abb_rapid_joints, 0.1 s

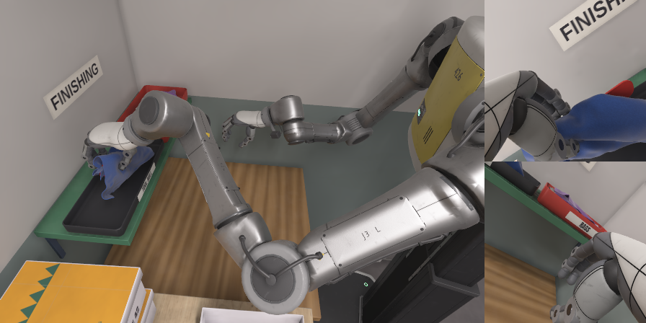R joints 19 14 -42 111 -19 -76 49, 622 -81 295, 34 -2 -94, 94 2 34, 39, tips 14 23 134, 25 78 135, 7 79 135, -11 79 131. L joints 43 36 -28 96 15 -77 52, 794 284 441, 28 -1 -96, -94 -21 -28, 23, tips 15 -29 134, 25 -69 136, 7 -68 135, -12 -68 132. Torso joints 939. Base. Camera 363 647 885, 22 -71 -66, -94 -33 4
T_ROB_R: MoveAbsJ [19.2,14.4,-41.6,110.6,-19.2,-76.1,49.1], vmax, fine, tool0;
T_ROB_R: g_MoveTo 39.0;
T_ROB_R: Set_thumb [14.1,23.2,134.3];
T_ROB_R: Set_index [25.1,78.2,135.1];
T_ROB_R: Set_middle [6.6,78.6,135.4];
T_ROB_R: Set_ring [-11.4,79.4,131.5];
T_ROB_L: MoveAbsJ [43.2,36.4,-28.1,95.5,15.4,-76.5,52.0], vmax, fine, tool0;
T_ROB_L: g_MoveTo 23.4;
T_ROB_L: Set_thumb [15.0,-29.1,134.4];
T_ROB_L: Set_index [24.9,-69.2,135.9];
T_ROB_L: Set_middle [6.5,-68.2,135.1];
T_ROB_L: Set_ring [-11.8,-67.5,132.0];
Set_torso [938.5];
Set_base [0.0,0.0,0.0];

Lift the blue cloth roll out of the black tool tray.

T_ROB_R: g_MoveTo 38.7;
T_ROB_R: Set_thumb [13.8,23.1,134.3];
T_ROB_L: MoveAbsJ [41.0,36.4,-28.5,100.5,10.4,-76.4,54.5], vmax, fine, tool0;
T_ROB_L: g_MoveTo 8.7;
T_ROB_L: Set_thumb [15.9,-40.6,131.6];
T_ROB_L: Set_index [24.6,-63.2,133.7];
T_ROB_L: Set_middle [6.5,-67.3,134.1];
T_ROB_L: Set_ring [-11.7,-64.1,131.0];
